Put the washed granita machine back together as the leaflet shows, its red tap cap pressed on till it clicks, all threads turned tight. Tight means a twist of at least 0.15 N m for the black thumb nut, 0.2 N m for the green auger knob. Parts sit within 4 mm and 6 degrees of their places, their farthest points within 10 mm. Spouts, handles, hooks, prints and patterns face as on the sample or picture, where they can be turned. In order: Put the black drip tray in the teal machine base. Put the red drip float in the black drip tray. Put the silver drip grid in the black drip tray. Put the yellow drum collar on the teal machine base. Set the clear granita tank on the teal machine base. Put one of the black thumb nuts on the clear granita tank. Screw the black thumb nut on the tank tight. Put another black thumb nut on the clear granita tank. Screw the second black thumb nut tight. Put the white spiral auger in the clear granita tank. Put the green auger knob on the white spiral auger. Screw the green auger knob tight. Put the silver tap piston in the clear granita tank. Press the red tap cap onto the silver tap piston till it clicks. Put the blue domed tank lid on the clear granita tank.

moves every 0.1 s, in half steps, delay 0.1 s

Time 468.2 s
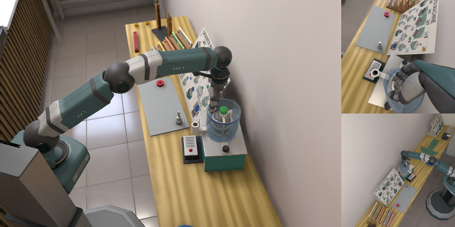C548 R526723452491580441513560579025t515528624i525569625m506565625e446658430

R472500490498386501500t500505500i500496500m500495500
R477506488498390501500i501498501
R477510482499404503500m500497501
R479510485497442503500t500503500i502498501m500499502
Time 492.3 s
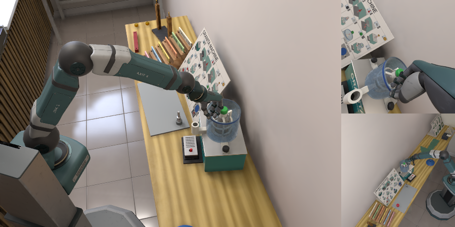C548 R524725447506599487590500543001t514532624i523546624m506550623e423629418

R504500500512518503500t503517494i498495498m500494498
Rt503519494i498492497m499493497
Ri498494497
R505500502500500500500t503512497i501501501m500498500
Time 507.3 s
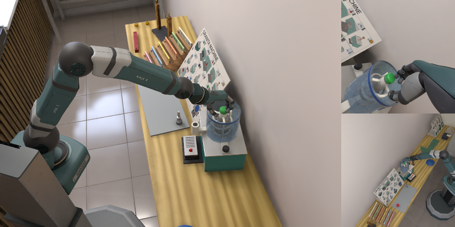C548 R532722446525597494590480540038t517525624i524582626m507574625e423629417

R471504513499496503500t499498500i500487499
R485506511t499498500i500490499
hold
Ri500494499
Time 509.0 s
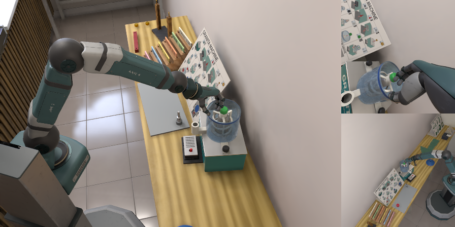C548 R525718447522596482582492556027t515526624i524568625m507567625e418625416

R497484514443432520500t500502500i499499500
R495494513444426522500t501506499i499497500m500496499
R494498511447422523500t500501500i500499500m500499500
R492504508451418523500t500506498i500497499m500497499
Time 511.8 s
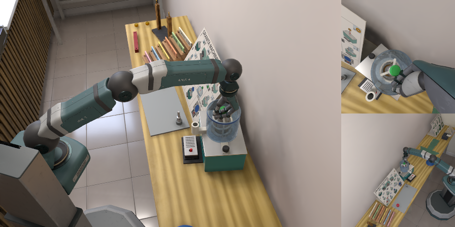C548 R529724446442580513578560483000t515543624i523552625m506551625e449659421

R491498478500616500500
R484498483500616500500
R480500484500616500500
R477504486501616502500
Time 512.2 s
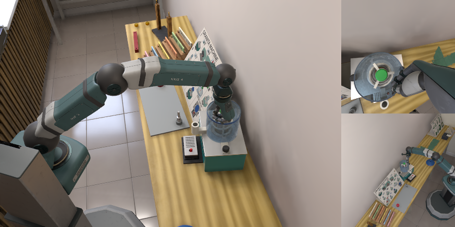C548 R528723444465580549547560435000t516543624i523552625m506549625e444650418

R475504491501614502500
R477502501500610500500
R480502504500596500500
R488502503501560502500
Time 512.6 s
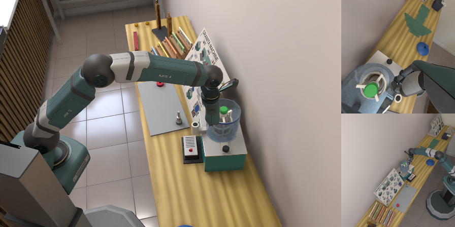C548 R524724443515580559481561423000t516543624i524552625m506550625e435639418

R496502502499524503500
hold
hold
R497498499t500503498m500501500
R497496499t500498499i500503500m500505501
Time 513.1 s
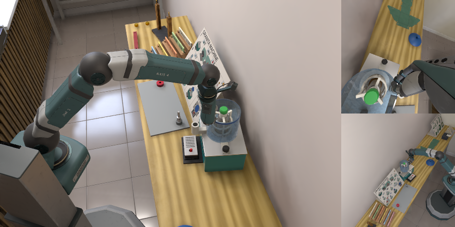C548 R524724443521580556472560425000t516543624i524552625m506549625e435639418

Rt500489500i501512501m500513501
Rt500483501i501513501m500515501
Ri501514501m500517501
Ri501516501m500516502
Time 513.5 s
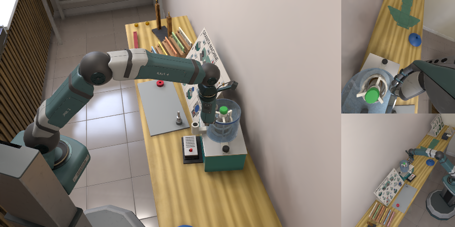C548 R525723444521580557473560425011t516531624i524556624m506557623e435639418

Ri501517501m501515503
Ri500519501m501514503
Ri500519502m502515504
R493504488i499520503m502515505
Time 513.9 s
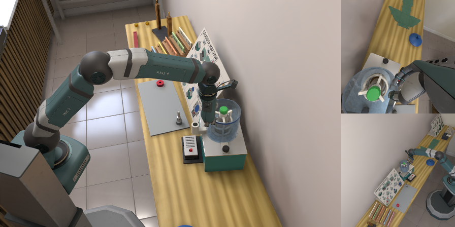C548 R525723445521580557473560425021t516526625i524560623m506563622e435639418

Ri499521503m502515505
Ri498522503m502515506
Rt499502500i500513503m501507505
R492506486499498503500t500507499i500507502m501506503
R494506485499490503500t500511497i500503501m500502502
R501502487499462503500t501515496i499501501m500500501
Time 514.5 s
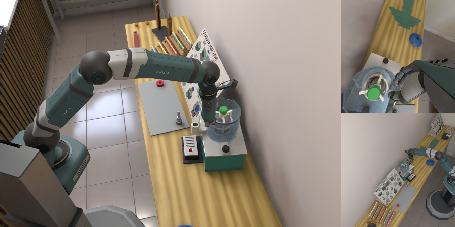C548 R525723445521580557474561425020t515527625i524560623m506564622e434638418

R508498488499430503500t500497501i500507503m500502503
R516496491501406502500i501510503m501503503
R522498500500390500500i501512503m501503502
R525502509500384500500i502511503m500501501
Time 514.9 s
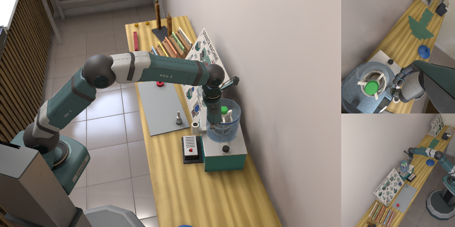C548 R525722443495580560507560420016t516532624i523560624m506565624e438642417

R526504515500382500500
R528504521501382497500
R527504528501382497500i500499499m502503501
R526502535502380495500i499496499m503505502
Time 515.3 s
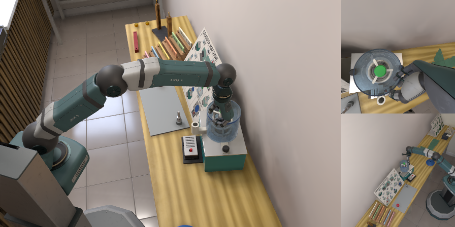C548 R526722443451579537561561450024t515528625i525571627m504562624e446652418

R513510536500380496500i499495499m503507503
R499498524501380493500m501502500
R489494524501382493500m500500499
R487502536498380496500i502501500m499499499
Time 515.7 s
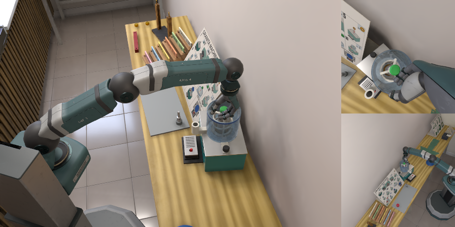C548 R529722445442581491580559513023t515528625i521565625m507567626e450662423

R487508531496380500500i502506501
R479510537495378504500i503507501
R469514539494376507500m503511504
R474516522494378507500i500501500m503515506
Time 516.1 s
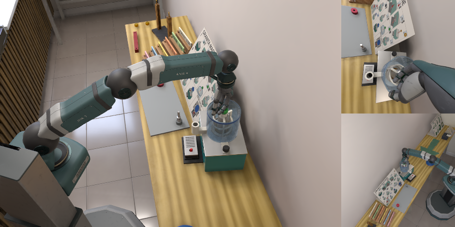C548 R527721448469582451547557567016t515528625i524565625m505552620e448660427

R481506497498382505500m501507502
R477496488499384503500i499499500m500501500
R474500489498386501500t500507499i500496500m499494499
R477506488498390501500t500507500i501498501
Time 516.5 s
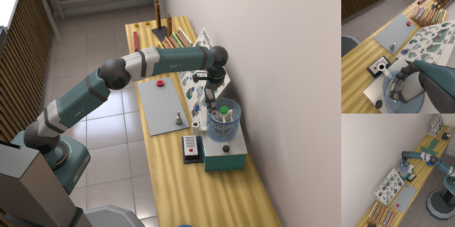C548 R525722450516580442481560578022t515528625i523563625m507567626e443652429

R475510482497402503500m500496501
R478508483498442505500t500504500i502498501m501498502
R483508490498488505500t500505500i502499501m501500503
R497508503499534503500t500505500i501499501m501500503
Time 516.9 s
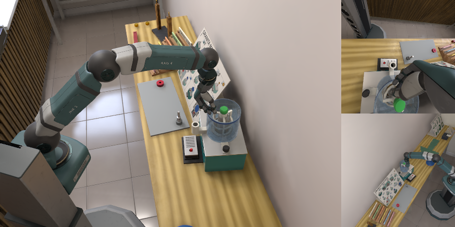C548 R523723449548579462439561551005t515535625i522556624m506552623e437644427

R514510512499570503500t500505500i501497501m500498502
R520508511501596502500t500506500i501497501m500499501
R523506508500610500500i501498501
R523502503500616500500t500506498i500501500m500498499
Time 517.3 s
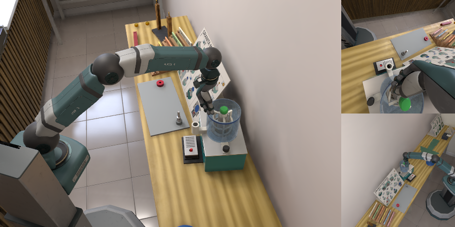C548 R523724450528580447463560571000t516540625i523550625m506551625e441649429

R525502498500618500500t500506498
R525502493501620497500i500501500
R522500491502618495500
R518498486502616495500t500505499
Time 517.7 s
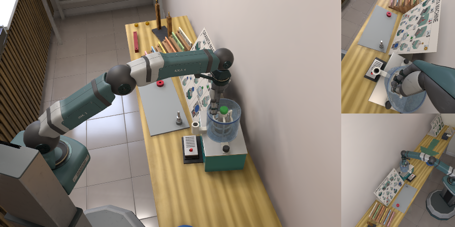C548 R527724450474580446535560572000t516542625i524552625m506550625e449662428

R519500479503616497500
R524508470503618501500
R519514468502620506500t500505499
R507512475501618506500t499505498
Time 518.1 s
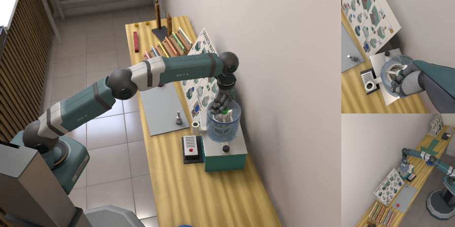C548 R529723447445581483578558524000t516542625i524552625m506549625e450662423

R498502479500616504500
R493498479501616502500
R489498479500616500500t500504498
R483498481500616500500t500505498
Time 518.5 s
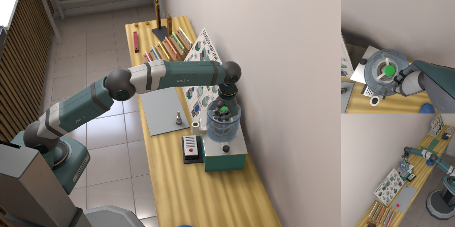C548 R529724445445580525572560466000t516542625i524552625m506550625e448656420

R480500484500616500500
R477504486501616502500
R475504493501614502500
R477502501500608500500
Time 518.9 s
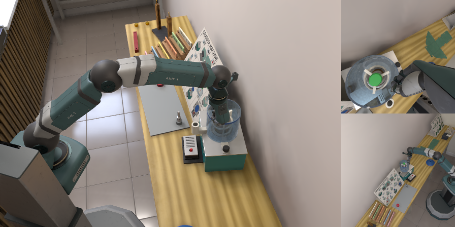C548 R526724443488580559517560422000t516542624i524552625m506549625e438642417

R480502504500596500500t500504498i499498499
R488502503500560500500
R496502500499524503500t500504499
hold
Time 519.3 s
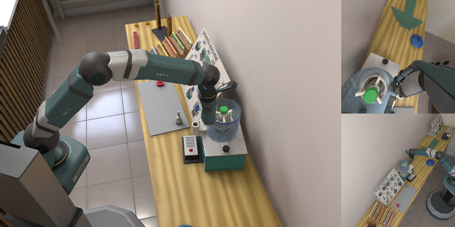C548 R524724443520580557475561425000t516542624i524551625m506548624e434638418

hold
R496500500m500501500
R496496500t500502499i500502501m500503501
R496488500500498500500t500489500i501511501m500515502
R497474497499494498500t500478500i501520501m500523502
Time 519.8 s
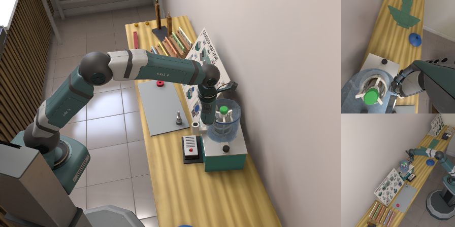C548 R524724444521580556472560425000t516542624i524551625m506549624e435639418

R498454494500478496500m500519500
R503442497502462490500t499487500i499515500m500513500
R507442501499440483500t499495500
R506446504497424477500i499503500m500503500
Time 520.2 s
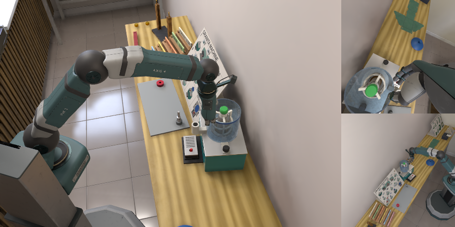C548 R524714443514579560490562422036t515521625i524572626m506571625e431634416

R506454504493412475500
R507464506490408472500
R508476508486406471500
R504482509480406469500
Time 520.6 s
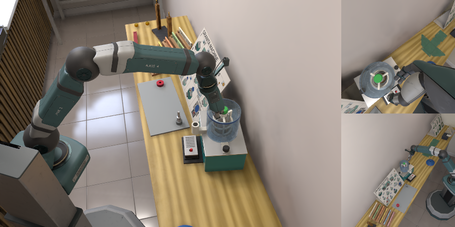C548 R525706444493580559542556428038t515520625i523574626m506573625e427631415

R502492510476408469500
R503498512473408468500
R501506513469410468500
R499514513467412468500
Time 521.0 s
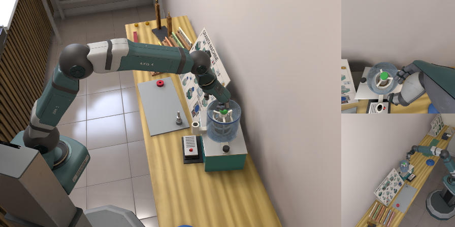C548 R525704445480591535588532466038t515520625i523573626m506573625e424629415

R497522514464416467500
R495530513462418466500
R494540511462424466500
R494548511463430468500
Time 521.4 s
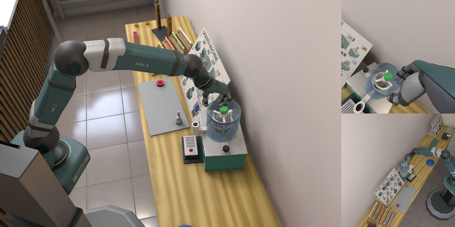C548 R525709446492600501598508521038t515520625i523573626m506573625e420627416

R493558509467444475500
R494562507474458481500
R497550503484476487500
R499534503493488494500t500507500i500493500m500495500
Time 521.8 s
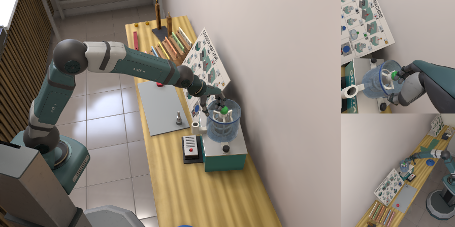C548 R525722447517596477580500560038t515520625i523573626m506573625e421627418

R498518501
R498508501i500493500m500495500
Rt500506500i500493500m500495500
Rt500505499i500493499m500495500
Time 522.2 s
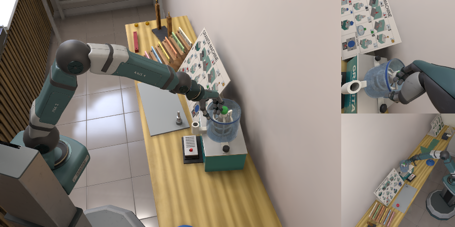C548 R525725447519595476579500562027t515526625i523567626m506568625e422628418

Rt500505499i500493499m500495500
R500500500t500500499i500494500m500495500
Rt500499500i500496500m500495500
Ri500495500m500495500
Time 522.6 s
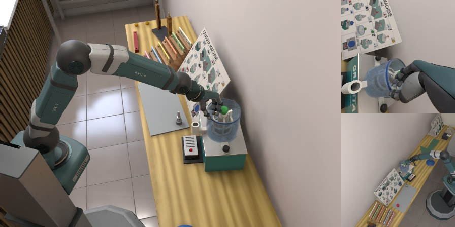C548 R525725447519595476579500562016t515530624i524559626m506562625e422628418

Rt500499500i500494500m500495500
Rm500495500
Ri500495500m500495500
Rm500495500
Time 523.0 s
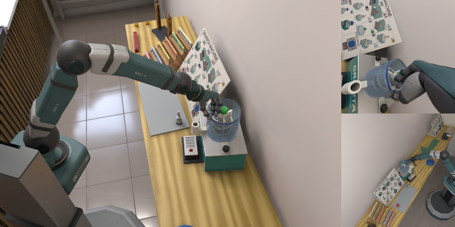C548 R525725447519595476579500562012t515528624i524553626m506557625e422628418

Rt500501500i500498499m500497500
Rt501511498i499494498m500496498
Rt500506501i500500499m500498500
Rt500503500i500499500m500499500
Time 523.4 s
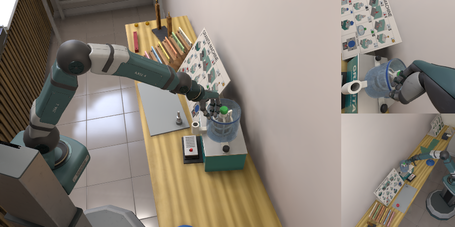C548 R525725447519595476579500562006t515530624i523549625m506552625e422628418

R503500501503502501500t501505499i500499500m500499500
R504502500509512505500t501508498i499496499m500496499
R506500498515522511500
R506500498518528512500m500497499
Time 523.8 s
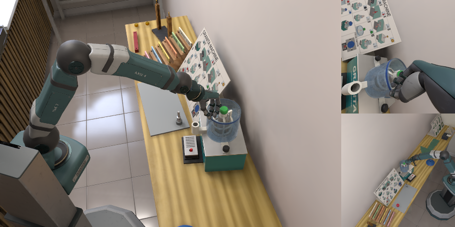C548 R525725447517596478581500559002t515531624i523547625m506550625e422628418

R506500498520530511500
R504500498521530508500
R504500498518528507500
R504500500513518505500
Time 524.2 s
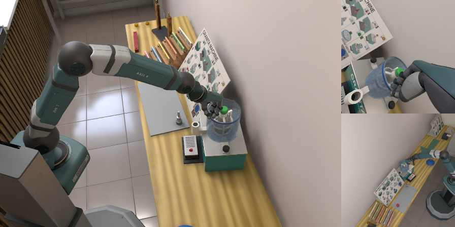C548 R525725446504599490592500539000t513533624i523545624m506547624e423629417

R503500503505508502500
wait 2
R503502501
hold
Rt504506498
hold
Rt503505499
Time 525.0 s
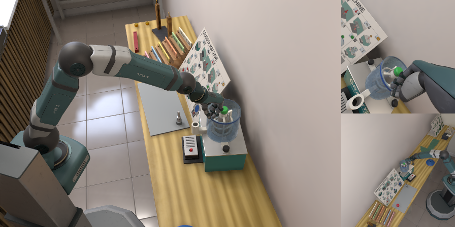C548 R525725446502600494594500534000t513533624i522545624m506547624e423629417

R502500504t501502500
R502498504t500499500i500501500m500501500
Rt500497500i500504500m500504500
R503500501497498499500t501495500i501508501m500506500
R499500503489482494500t502484500i502523502m500518501
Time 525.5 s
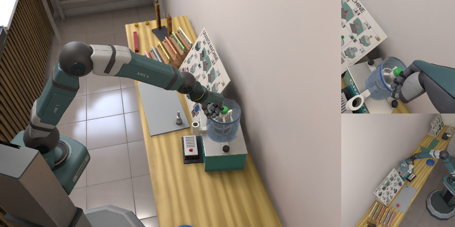C548 R525725447502600494594500534003t512530624i522546623m506549624e423629417

R497500503478466490500t503481499m500522501
R495500504471458484500t502489500i500516501m500519502
R495502504471458484500t501511500i500498500m500497501
R497502503482472488500t500510501i500495500m500496501
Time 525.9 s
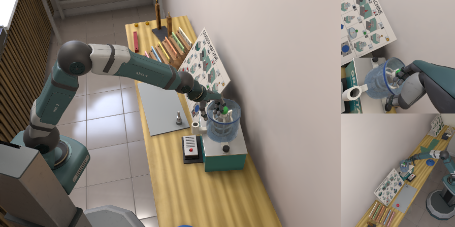C548 R525725447516596478582500558037t515516624i524567626m506568625e422628418

Rt500510500m500495500
R500502500t500508500i500494500m500494500
Ri500495500
Ri500494500
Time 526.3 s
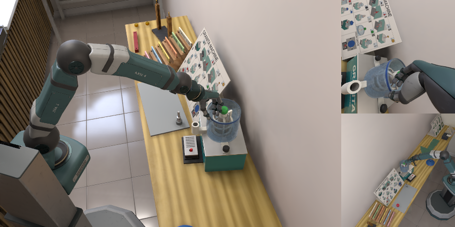C548 R525725447519595476579500562016t515529625i524559626m506560626e422628418

Rt500503500i500494500m500494500
Rt500501500i500494500m500494500
Ri500494500m500494500
Rt501506499i499498499m500498499
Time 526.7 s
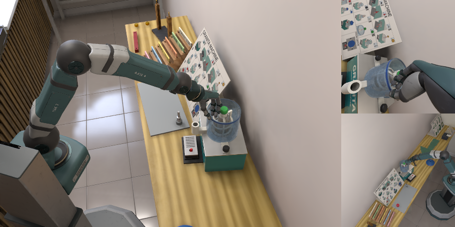C548 R525725447519595476579500562009t515530625i524553626m506554626e422628418

R501500502501502502500t502518495i498494497m500495496
R502500499507512506500t504531487i496488493m499490492
R504500498515522511500t505539481i496486491m499486491
R507500501520528511500t505535482
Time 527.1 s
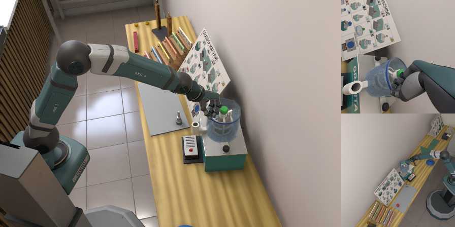C548 R524725446515597478582500557000t514536624i522547624m506546620e422628418

R510498502520530511500t505531485i497487493m500493497
R507502501521530508500t505527487i497491496
R505502502518528507500t505527486i497490495
R505502502512518503500t506528485i497489494
